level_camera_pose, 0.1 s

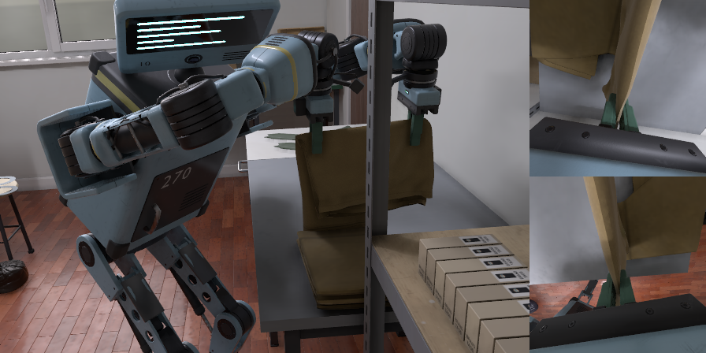R 94 319 1076, -1 99 11, 13 11 -99, 8. L 309 318 1095, -2 99 11, -12 -11 99, 8. Base. Camera 570, -2 34 94, 100 5 0
R524580519499599511513511401008 L577580524498599511488489599008 B500500500

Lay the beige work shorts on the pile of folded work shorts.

R523583515498599515513515402007 L578582520498599515488484598000
